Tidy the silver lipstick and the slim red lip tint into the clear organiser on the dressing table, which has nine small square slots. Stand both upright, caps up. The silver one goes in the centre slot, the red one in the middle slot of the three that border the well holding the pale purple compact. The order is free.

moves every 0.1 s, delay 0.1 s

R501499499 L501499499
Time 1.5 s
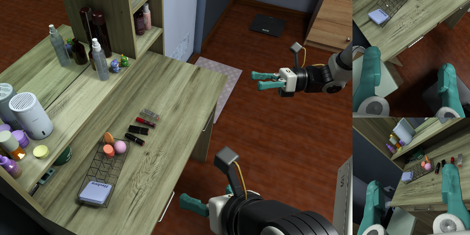C551 R557634388400507502505543590072e615555366 L516615298464573558593523529072e570557200

R501501499 L501501499
R501505499e500506500 L501505499e500506500
R501511500e500513500 L501512500e500513500
R501518500e500519499 L501518500e500521500
R500523499e500524501 L500523499e500522501
R500529499e499528505 L500529499e500522502
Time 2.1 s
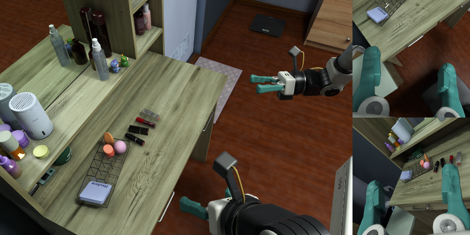C551 R557640389400507502505543590072e615561366 L517620298464573558593523529072e570563200

R501527499e499527504 L501528499e500522502
R501525500e499525502 L501525500e500523501
R501522500e500523499 L501522499e500524499
R501523499e500524500 L501523499e500524500
R501523499e500524500 L501523499e500524500
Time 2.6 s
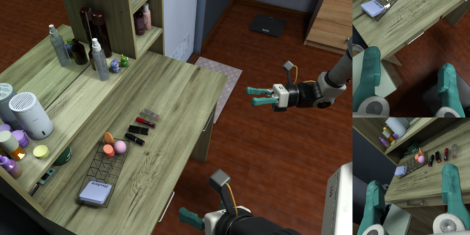C551 R557654388400507502505543590072e615574367 L516634298464573558593523529072e570574201

R500523499e500524500 L501523499e500523500
R500521500e500523499 L501522499e500524499
R500521500e500523499 L500522499e500524500
R501521499e500523499 L500521500e500524500
R501523499e500524500 L501523500e500524500
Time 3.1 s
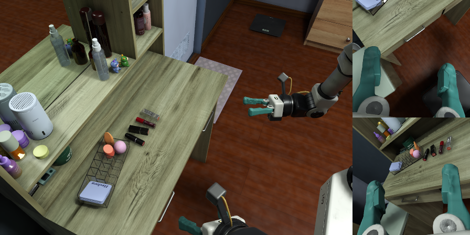C551 R557665388400507502505543590072e615585367 L516645297464573558593523529072e570585201

R501523499e500524500 L501523500e500524500
R501524500e500524501 L501524499e500524500
R501522499e500523500 L500522499e500524499
R501521499e501522499 L501521499e500524499
R500517499e501519496 L501517499e501525498
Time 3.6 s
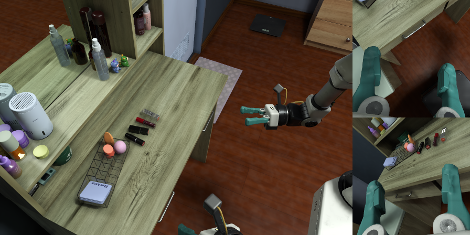C551 R557675388400507502505543590072e615596367 L516656298464573558593523529072e570597201

R500512500e501515495 L501512499e501521498
Le500512499
R501502499
R501500499 L500500500
hold
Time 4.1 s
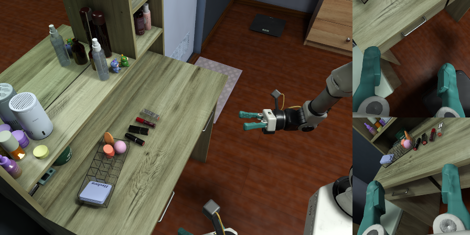C551 R557679388400507502505543590072e615600366 L517660297464573558593523529072e570602200

hold
hold
R492501502501501497460 L495501505502499497468
R482503505501502493460 L489504511504497494500
R468506509502502488460 L479507520507495489500
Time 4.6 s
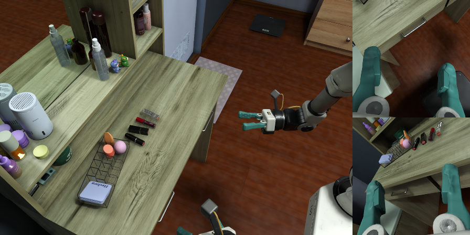C551 R553680390401513503508542590072e614599365 L514661300467573559593517532072e567602202

R458508512502503484500 L473508526508493486500
R452509514502504481500 L469508530510492484500
R450508515503505480500 L468509531510492484500
R450508514503505479500 L467509531511492484500
R450508514503505479466 L467509532511491484500
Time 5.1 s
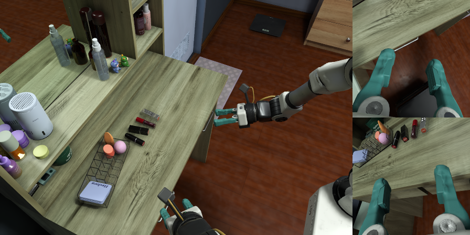C551 R530685396410542510525533591032e605597359 L498665315478570568589487543040e547608211

R450508514503505480500 L468509532511491483500
R451508514503505480500 L468509532510491483500e466529524
R454508514503505481500 L470509530510492484500e470530524
R457507513503504482500 L472508528509493486500
R459506514503505483500e462521491 L473508527509493486500
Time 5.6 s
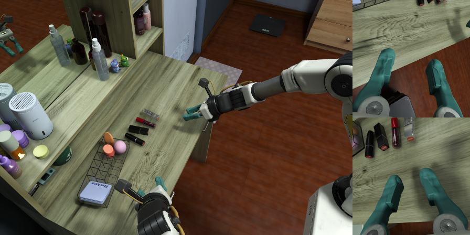C551 R509689402425565516537521590022e595603358 L485669328486565575577460549040e531622222

R459505515503505484500e447526474 L472507527509493486500
R457505514503505483500 L470508527510492486500e480538527
R456505514503504482500 L469508529510492485500e483540531
R459505512504504483500 L468509531510491484500e486540538
R469504508503503487500 L469508531510491484500e491540541
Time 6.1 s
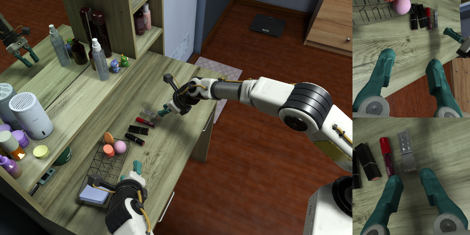C551 R487692410449582524547504588022e570621347 L469674343492554583556433549040e523639236

R481503504503502491500 L472507528510492486500e496538541
R492501502 L479506520507494489500
R498500500501501498500 L486505513505496492500
hold
hold
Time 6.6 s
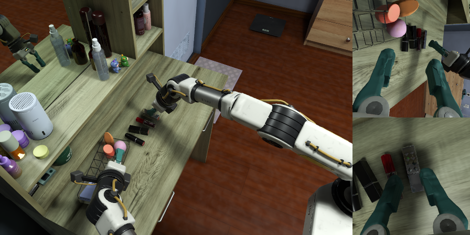C551 R483693410454585526549500587022e566631347 L461676351494548587543422546040e522650251

hold
hold
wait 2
R503498499 L502498500
hold
hold
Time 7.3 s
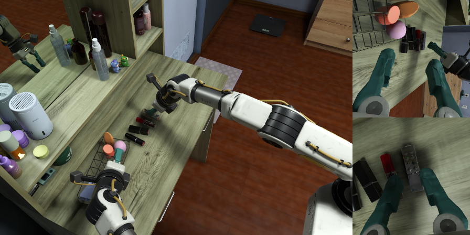C551 R484693410454585526549500587022e566630347 L461676351493548588542422546040e522650251

R501499500
hold
R501500500
R502506499500499500500
R502514499
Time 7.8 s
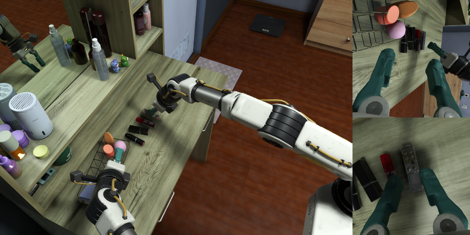C551 R483693410454585526549500587022e566631347 L461676351493548588542422546040e522650251

R502519499500499500500
R501518499
R501514499
R501512499
R501507500
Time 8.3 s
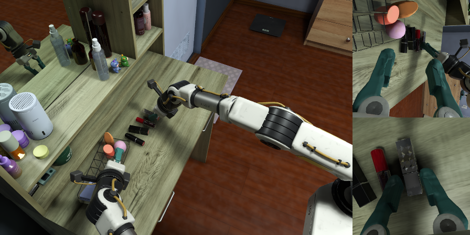C551 R484702410454585525548500588022e565634348 L461676351493548588542422546040e522650251

hold
hold
R501499499500499500495
hold
hold
